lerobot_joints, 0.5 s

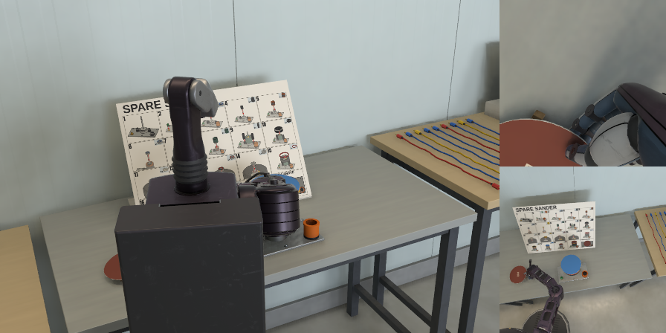R joints 69 8 -94 71 89 -57 139, 482 148 34, -16 87 -47, 8 -46 -88, 1, tips 13 31 105, 21 45 106, 6 44 106, -8 34 55, -18 33 50. Torso joints 696. Base. Camera -949 -51 952, 91 -6 -42, -8 -100 -4
{"j1.pos": 69.0, "j2.pos": 8.3, "j3.pos": -94.4, "j4.pos": 70.8, "j5.pos": 89.1, "j6.pos": -56.8, "j7.pos": 138.5, "grip.pos": 1, "thumb_x.pos": 12.8, "thumb_y.pos": 30.9, "thumb_z.pos": 104.6, "index_x.pos": 20.6, "index_y.pos": 44.8, "index_z.pos": 105.8, "middle_x.pos": 5.5, "middle_y.pos": 43.9, "middle_z.pos": 105.5, "ring_x.pos": -8.3, "ring_y.pos": 33.7, "ring_z.pos": 55.1, "little_x.pos": -18.3, "little_y.pos": 33.1, "little_z.pos": 49.7, "t1.pos": 696.3, "forward.pos": 0.0, "left.pos": 0.0, "turn_left.pos": 0.0}

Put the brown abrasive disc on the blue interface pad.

{"j1.pos": 66.8, "j2.pos": 10.9, "j3.pos": -91.2, "j4.pos": 71.9, "j5.pos": 92.0, "j6.pos": -54.4, "j7.pos": 134.1, "grip.pos": 1, "thumb_x.pos": 14.1, "thumb_y.pos": 45.9, "thumb_z.pos": 98.9, "index_x.pos": 18.3, "index_y.pos": 36.5, "index_z.pos": 102.5, "middle_x.pos": 4.4, "middle_y.pos": 36.0, "middle_z.pos": 101.3, "ring_x.pos": -8.3, "ring_y.pos": 33.7, "ring_z.pos": 52.1, "little_x.pos": -17.3, "little_y.pos": 33.1, "little_z.pos": 47.7, "t1.pos": 696.3, "forward.pos": 0.0, "left.pos": 0.0, "turn_left.pos": 0.0}
